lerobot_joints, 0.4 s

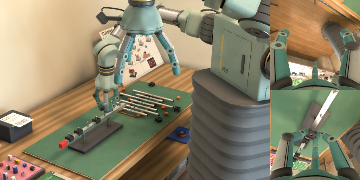R joints 98 72 -120 113 -120 81 74, 395 -405 122, 0 0 -100, -58 82 0, 16, tips 0 -29 148, 8 6 148, -7 6 147. L joints 132 28 -109 67 -108 136 -104, 525 226 535, 0 0 -100, 0 -100 0, 142, tips 0 82 147, 71 -41 147, -71 -41 147. Torso joints 486. Base. Camera 911 1122 906, -35 -85 -40, -92 38 1
{"right_j1.pos": 98.3, "right_j2.pos": 71.7, "right_j3.pos": -120.4, "right_j4.pos": 113.4, "right_j5.pos": -120.1, "right_j6.pos": 80.6, "right_j7.pos": 74.2, "right_grip.pos": 11, "right_thumb_x.pos": 0.0, "right_thumb_y.pos": -29.3, "right_thumb_z.pos": 148.2, "right_index_x.pos": 8.0, "right_index_y.pos": 5.6, "right_index_z.pos": 148.3, "right_middle_x.pos": -7.0, "right_middle_y.pos": 5.8, "right_middle_z.pos": 147.1, "left_j1.pos": 131.9, "left_j2.pos": 28.5, "left_j3.pos": -108.7, "left_j4.pos": 66.9, "left_j5.pos": -108.4, "left_j6.pos": 135.7, "left_j7.pos": -103.6, "left_grip.pos": 100, "left_thumb_x.pos": 0.0, "left_thumb_y.pos": 82.0, "left_thumb_z.pos": 146.6, "left_index_x.pos": 71.1, "left_index_y.pos": -41.0, "left_index_z.pos": 146.5, "left_middle_x.pos": -71.1, "left_middle_y.pos": -41.0, "left_middle_z.pos": 146.5, "t1.pos": 486.3, "forward.pos": 0.0, "left.pos": 0.0, "turn_left.pos": 0.0}

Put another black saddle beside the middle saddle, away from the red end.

{"right_j1.pos": 96.3, "right_j2.pos": 71.2, "right_j3.pos": -120.4, "right_j4.pos": 112.6, "right_j5.pos": -120.4, "right_j6.pos": 78.6, "right_j7.pos": 75.1, "right_grip.pos": 1, "right_thumb_x.pos": 0.0, "right_thumb_y.pos": -16.2, "right_thumb_z.pos": 144.0, "right_index_x.pos": 5.6, "right_index_y.pos": -2.1, "right_index_z.pos": 145.9, "right_middle_x.pos": -3.6, "right_middle_y.pos": -2.1, "right_middle_z.pos": 143.9, "left_j1.pos": 131.9, "left_j2.pos": 28.5, "left_j3.pos": -108.7, "left_j4.pos": 66.9, "left_j5.pos": -108.4, "left_j6.pos": 135.7, "left_j7.pos": -103.6, "left_grip.pos": 100, "left_thumb_x.pos": 0.0, "left_thumb_y.pos": 82.0, "left_thumb_z.pos": 146.6, "left_index_x.pos": 71.1, "left_index_y.pos": -41.0, "left_index_z.pos": 146.5, "left_middle_x.pos": -71.1, "left_middle_y.pos": -41.0, "left_middle_z.pos": 146.5, "t1.pos": 486.3, "forward.pos": -0.2, "left.pos": 0.0, "turn_left.pos": 0.0}
